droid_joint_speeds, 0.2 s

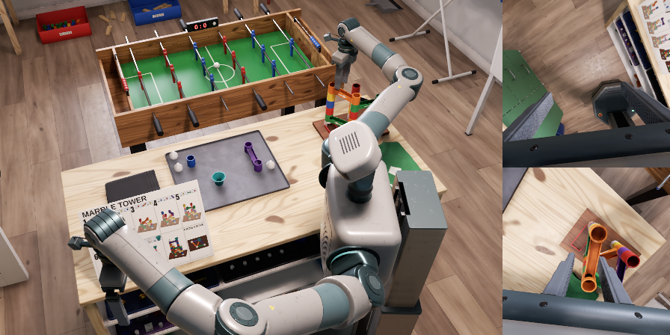R joints 86 132 -79 79 -89 98 -14, -13 -865 288, 1 0 -100, -62 -79 0, 43. L joints 131 36 -114 81 121 -98 40, 628 272 500, 0 0 -100, 0 -100 0, 128. Torso joints 735. Base. Camera 295 916 1610, 3 -70 -72, -100 -3 -2

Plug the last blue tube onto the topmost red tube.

[0.00, -0.20, -0.12, 0.50, 0.06, -0.15, 0.61, 0.66, 0.00, 0.00, 0.00, 0.01, 0.00, 0.01, 0.01, 0.00, 0.006, 0.000, 0.000, 0.00]
